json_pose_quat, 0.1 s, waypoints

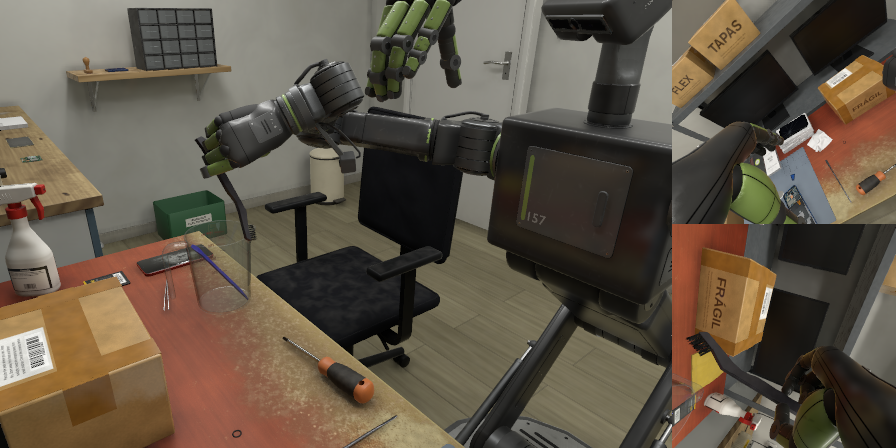R 539 -337 298, 32 -81 -48, 91 40 -7, 3, tips 17 34 106, 19 59 108, 6 45 63, -10 42 56, -22 42 51. L 426 -29 446, 0 0 -100, -100 0 0, 96, tips 15 12 123, 21 -106 124, 4 -106 125, -13 -107 122, -28 -104 102. Camera 820 345 510, -56 -73 -39, -80 61 0
{"right": {"position": [0.539, -0.337, 0.298], "rotation": [0.410, 0.455, 0.731, -0.302], "gripper": 0.003, "thumb": [0.017, 0.034, 0.106], "index": [0.019, 0.059, 0.108], "middle": [0.006, 0.045, 0.063], "ring": [-0.010, 0.042, 0.056], "little": [-0.022, 0.042, 0.051]}, "left": {"position": [0.426, -0.029, 0.446], "rotation": [0.001, 0.707, -0.707, -0.001], "gripper": 0.096, "thumb": [0.015, 0.012, 0.123], "index": [0.021, -0.106, 0.124], "middle": [0.004, -0.106, 0.125], "ring": [-0.013, -0.107, 0.122], "little": [-0.028, -0.104, 0.102]}}

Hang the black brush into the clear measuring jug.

{"right": {"position": [0.546, -0.430, 0.289], "rotation": [0.498, 0.331, 0.713, -0.365], "gripper": 0.000, "thumb": [0.019, 0.050, 0.097], "index": [0.022, 0.043, 0.098]}, "left": {"rotation": [0.001, 0.707, -0.707, 0.000]}}
